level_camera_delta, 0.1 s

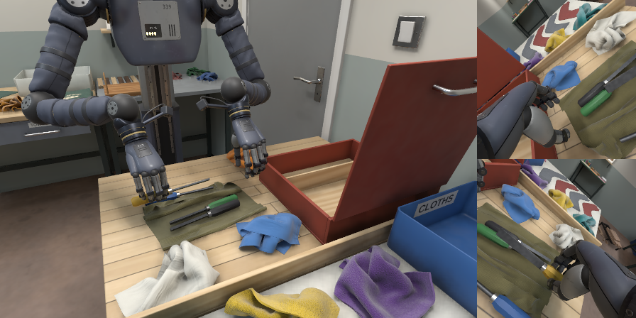R -197 416 617, 6 100 4, 56 0 -83, 17, tips 15 31 124, 21 64 126, 4 63 125, -12 62 122, -27 60 109. L 18 402 721, -1 100 0, -43 0 90, 53, tips 15 -13 125, 21 -81 126, 4 -81 126, -13 -81 121, -28 -82 110. Base. Camera 1304, 0 46 89, 100 -1 0

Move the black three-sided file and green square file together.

R530508503501501499485t501525490i499484495m500491496r500497499l500500500 L512491526500505500499t500501500i500500500m500500500r500500500l500501500 B500500500
